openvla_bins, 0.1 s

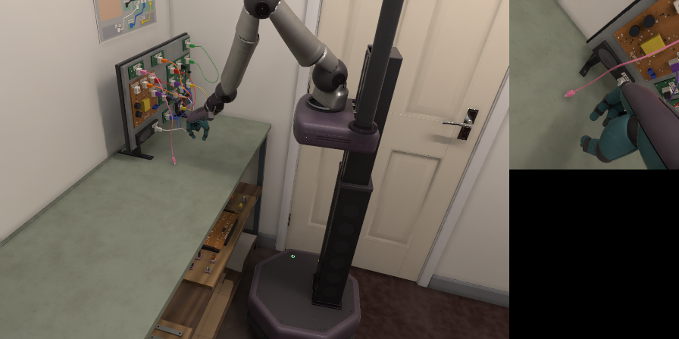R -215 -127 1450, -2 73 69, -97 -17 16, 14, tips 15 26 124, 15 67 125, 7 43 74, -10 41 66, -21 39 59. Base. Camera 1667, 7 -84 -53

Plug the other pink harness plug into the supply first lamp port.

126 130 130 118 133 137 37 128 128 128 128 128 128 128 128 128 128 128 128 128 128 128 128 128 128
